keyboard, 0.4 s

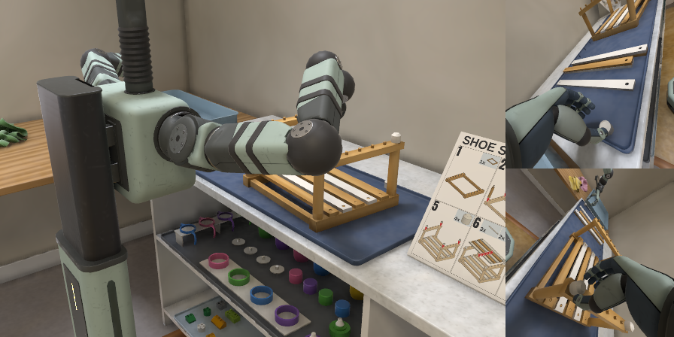R 148 418 1134, 13 99 7, -29 -3 96, 30, tips 12 18 104, 18 61 105, 3 61 106, -11 61 102. L -327 568 1780, 1 96 -27, -100 0 -2, 38, tips 13 -14 104, 18 -65 105, 3 -65 105, -10 -65 102. Base. Camera 634, -1 38 93, 100 2 0

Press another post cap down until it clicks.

R> a5 r10 w18
